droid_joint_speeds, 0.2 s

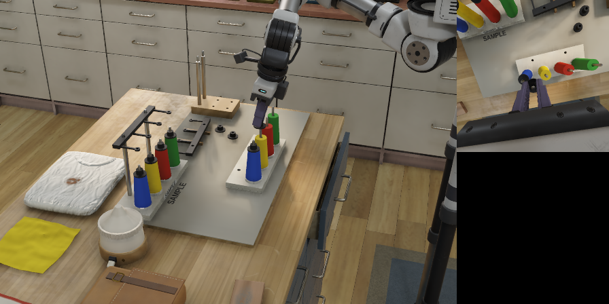R joints 24 107 -85 122 -85 86 98, 599 253 184, 21 0 -98, 1 -100 0, 15. Torso joints 622. Base. Camera 234 1516 897, 28 -80 -52, -95 -33 -1

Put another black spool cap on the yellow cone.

[0.33, -0.01, 0.07, 0.32, 0.00, -0.03, 0.00, 0.91, 0.000, 0.000, 0.000, 0.00]
